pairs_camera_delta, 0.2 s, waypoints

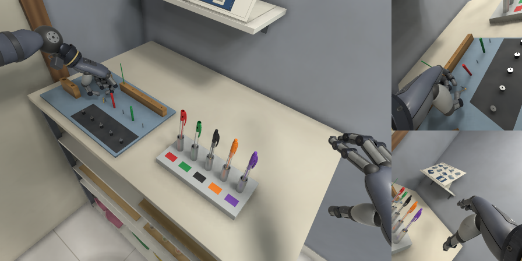R 232 76 385, -10 -7 99, 1 -100 -7, 96, tips 15 -12 123, 21 106 124, 4 106 125, -13 107 122, -28 104 102. L -319 -120 804, -5 75 66, -94 20 -29, 6, tips 17 -32 106, 18 -62 108, 6 -43 74, -10 -40 66, -22 -39 59. Base. Camera 553, 8 -68 -72

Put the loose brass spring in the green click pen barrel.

R: position x=+0 y=+0 z=+0 thumb thumb_x=+0 thumb_y=+0 thumb_z=+0 index index_x=+0 index_y=+0 index_z=+0 middle middle_x=+0 middle_y=+0 middle_z=+0 ring ring_x=+0 ring_y=+0 ring_z=+0 little little_x=+0 little_y=+0 little_z=+0 | L: position x=+0 y=+9 z=+10 grip=+1 thumb thumb_x=+0 thumb_y=+0 thumb_z=+0 index index_x=+0 index_y=+0 index_z=+0 middle middle_x=+0 middle_y=+0 middle_z=+0 ring ring_x=+0 ring_y=+0 ring_z=+0 little little_x=+0 little_y=+0 little_z=+0 | base forward=+0 left=+0 turn_left=+0.0
